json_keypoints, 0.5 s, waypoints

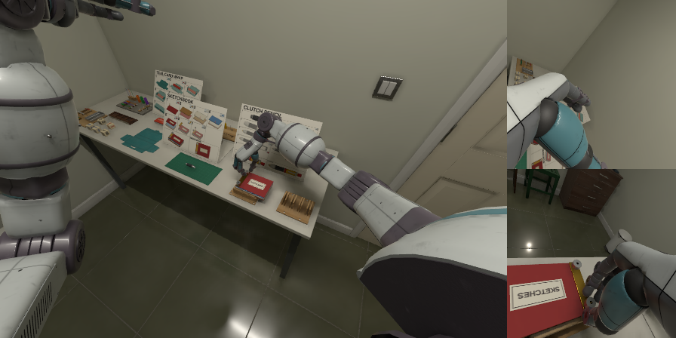R 705 -244 79, 1 -1 -100, 3 100 -1, 17, tips 20 39 153, 34 76 154, 9 77 154. L 716 17 692, 47 -83 -30, -86 -51 4, 119, tips 21 14 152, 30 -130 154, 6 -130 154. Base. Head -22 46. Camera 102 -31 749, 64 -26 -72, -38 -93 0
{"right": {"points": [704.6, -242.6, 199.4, 704.9, -262.2, 79.5, 706.0, -225.1, 79.2], "thumb": [19.8, 38.8, 152.8], "index": [33.8, 75.8, 154.3], "middle": [8.7, 76.8, 154.1]}, "left": {"points": [659.0, 116.7, 728.5, 655.9, -17.8, 695.0, 775.6, 52.7, 689.3], "thumb": [21.4, 13.5, 151.9], "index": [29.9, -129.6, 153.6], "middle": [5.8, -130.1, 154.5]}, "base": [0.0, 0.0, 0.000], "head": [-0.386, 0.803]}

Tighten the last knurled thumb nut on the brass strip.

{"right": {"points": [706.9, -241.8, 199.3, 722.7, -257.1, 79.4, 691.1, -228.1, 79.2], "thumb": [21.4, 36.5, 152.8], "index": [33.3, 79.5, 154.2], "middle": [8.7, 80.0, 154.0]}, "left": {"points": [659.6, 117.5, 727.9, 656.9, -17.0, 694.1, 776.3, 54.0, 688.4]}, "base": [0.0, -0.2, 0.000], "head": [-0.388, 0.803]}
